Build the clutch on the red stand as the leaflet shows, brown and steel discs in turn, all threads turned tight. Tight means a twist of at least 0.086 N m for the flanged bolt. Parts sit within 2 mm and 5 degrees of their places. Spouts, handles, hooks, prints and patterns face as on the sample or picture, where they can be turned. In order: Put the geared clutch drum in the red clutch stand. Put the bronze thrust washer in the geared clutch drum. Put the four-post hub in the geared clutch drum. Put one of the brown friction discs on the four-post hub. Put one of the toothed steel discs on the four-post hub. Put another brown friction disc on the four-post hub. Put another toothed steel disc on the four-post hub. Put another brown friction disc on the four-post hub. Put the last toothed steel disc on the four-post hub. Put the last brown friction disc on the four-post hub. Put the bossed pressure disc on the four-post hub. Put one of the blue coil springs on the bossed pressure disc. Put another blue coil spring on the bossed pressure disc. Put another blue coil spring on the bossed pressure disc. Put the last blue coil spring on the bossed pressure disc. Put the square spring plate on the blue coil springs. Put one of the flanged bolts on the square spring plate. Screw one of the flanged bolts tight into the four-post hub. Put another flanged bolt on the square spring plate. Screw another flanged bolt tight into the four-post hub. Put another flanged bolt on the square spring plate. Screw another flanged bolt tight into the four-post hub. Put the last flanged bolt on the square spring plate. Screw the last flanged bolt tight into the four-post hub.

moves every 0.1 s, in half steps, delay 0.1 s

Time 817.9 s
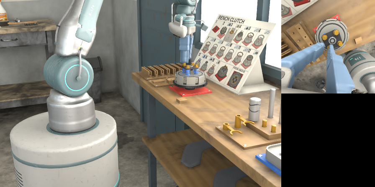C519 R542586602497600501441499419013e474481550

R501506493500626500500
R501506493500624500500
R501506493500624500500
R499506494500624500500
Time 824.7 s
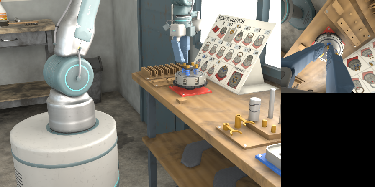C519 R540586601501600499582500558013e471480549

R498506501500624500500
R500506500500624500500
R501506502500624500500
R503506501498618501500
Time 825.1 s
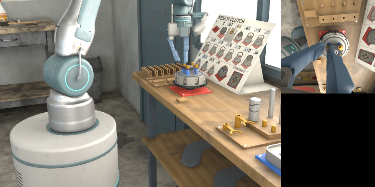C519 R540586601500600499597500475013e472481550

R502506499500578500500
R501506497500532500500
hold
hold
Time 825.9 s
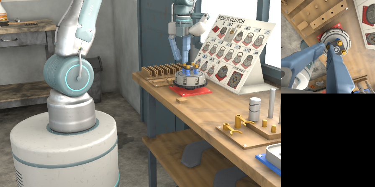C519 R540585601499600498596500473013e472480549

R497496495500378500500
R500498496500378500500
R502498495502378499500
R502496495502380499500
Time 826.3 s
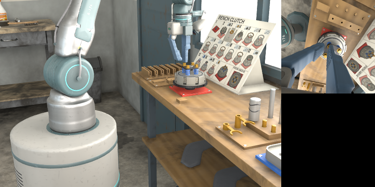C519 R540585600501600499582500557013e471480548

R505498496500380500500
R505498497500378500500
R505498497500378500500
R504498498500378500500
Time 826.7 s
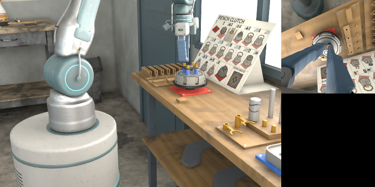C519 R541585600501600501511499599013e471480548

R503498501500378500500
R501498502500380500500
R501498502500380500500
R501498502500378500500
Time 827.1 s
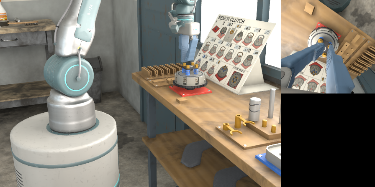C519 R542585600500600502431499573013e472480548

R500498504500378500500
R499498503500378500500
R496498502500378500500
R496498502500380500500
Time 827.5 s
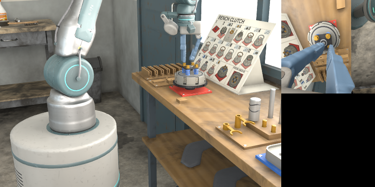C519 R542585601499600502400499494013e473481549

R495498504500380500500
R495498503500378500500
R496504500500378500500
R496510500500396500500
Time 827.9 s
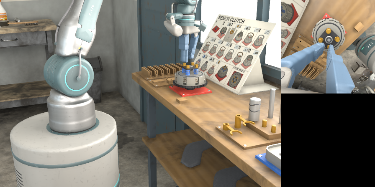C519 R542585602498600501440499420013e474481550

R497510499500476500500
R501506497500562500500
R503506496500612500500
R502506495500624500500
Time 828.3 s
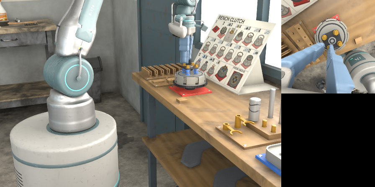C519 R542586602498600501441499419013e474481550

R502506495500624500500
R502506495500624500500
R502506495500624500500
R501506493499624498500
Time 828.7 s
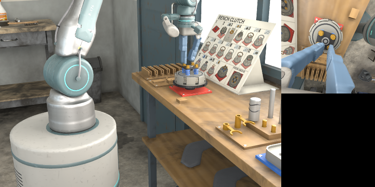C519 R542586601498600502400498493013e474481549

R501506493499624498500
R499506494499624498500
R499506494502624499500
R497506495502624499500
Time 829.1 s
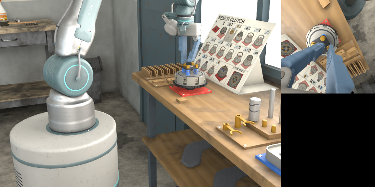C519 R542586600500600502430499571013e473481549

R497506495500624500500
R496504495497624499500
R496504495499626498500
R496504495499626498500
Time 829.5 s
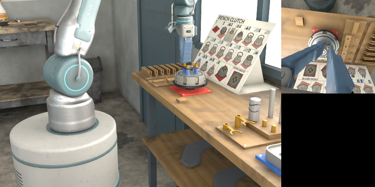C519 R541586600501600501509499600013e472480549

R496504497500624500500
R496506500500624500500
R496506502500624500500
R496506502500624500500
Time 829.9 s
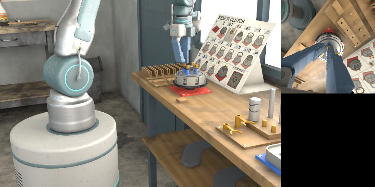C519 R540586600501600500582499558013e472480549

R499506503500624500500
R499506503500624500500
R501506502500624500500
R503506501500616500500
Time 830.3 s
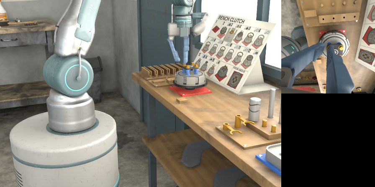C519 R540586601500600499597500475013e472481550

R503506501500576500500
R502506499500532500500
R501506497500508500500
hold
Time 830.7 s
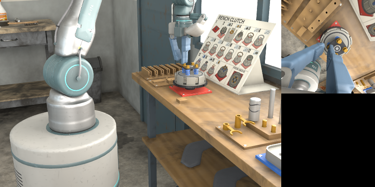C519 R540586602499600499577500436013e473481550

R501504497500494500500
R500496496500454500500
R499490494500408500500
R497488493500384500500
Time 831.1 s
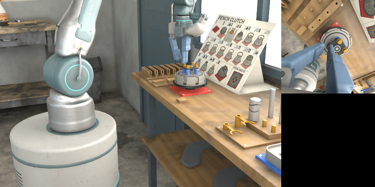C519 R540586601499600498589500454013e472481550

R497490493502380499500
R497496495502378499500
R499498494500378500500
R502498495500378500500
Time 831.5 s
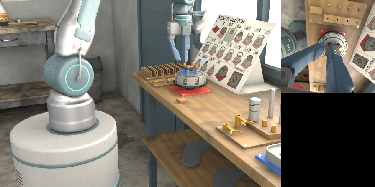C519 R540585600501600499593500537013e471480549

R505496496500380500500
R505498496500380500500
R503498496500378500500
R504498498500378500500
